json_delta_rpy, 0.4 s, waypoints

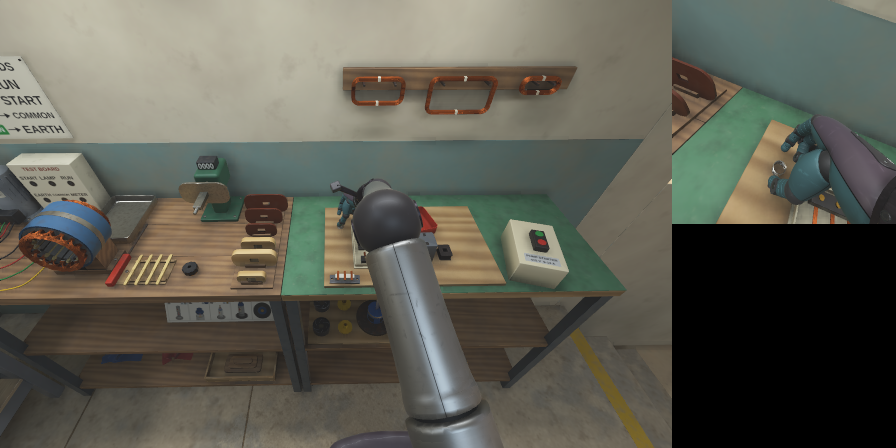R 757 187 60, -3 37 -93, 100 8 0, 23, tips 15 20 124, 15 74 125, 6 43 74, -10 40 66, -21 39 60. Camera 25 159 729, 72 4 -69, 6 -100 0

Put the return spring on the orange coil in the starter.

{"arm": {"position": {"x": 3.7, "y": -2.3, "z": -32.0}, "rotation": {"roll": -0.1, "pitch": 0.0, "yaw": -0.5}, "index": {"index_x": -0.5, "index_y": 0.1, "index_z": -0.1}, "middle": {"middle_x": -0.1, "middle_y": 0.1, "middle_z": 0.4}, "ring": {"ring_x": -0.1, "ring_y": 0.3, "ring_z": -0.6}, "little": {"little_x": 0.5, "little_y": 0.4, "little_z": -0.4}}}
